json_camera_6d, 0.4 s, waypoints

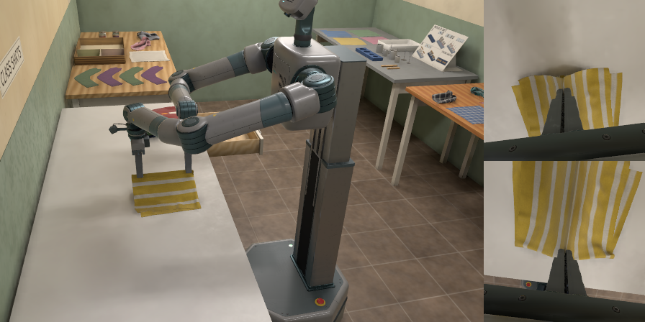R -216 34 1816, -3 87 49, -24 -48 84, 2. L -402 51 1772, -4 87 48, -25 -48 84, 2. Base. Camera 1805, 4 -87 -49
{"right": {"position": [-0.216, 0.034, 1.816], "rotation": [-0.971, 0.087, -0.225, -0.238, -0.480, 0.844], "gripper": 0.002}, "left": {"position": [-0.402, 0.051, 1.772], "rotation": [-0.968, 0.084, -0.237, -0.248, -0.477, 0.843], "gripper": 0.002}, "base": [0.000, 0.000, 0.000]}

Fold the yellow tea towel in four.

{"right": {"position": [-0.215, 0.047, 1.823], "rotation": [-0.970, 0.077, -0.230, -0.238, -0.482, 0.844], "gripper": 0.000}, "left": {"position": [-0.403, 0.064, 1.779], "rotation": [-0.969, 0.096, -0.226, -0.244, -0.482, 0.842], "gripper": 0.000}, "base": [0.000, 0.000, 0.000]}
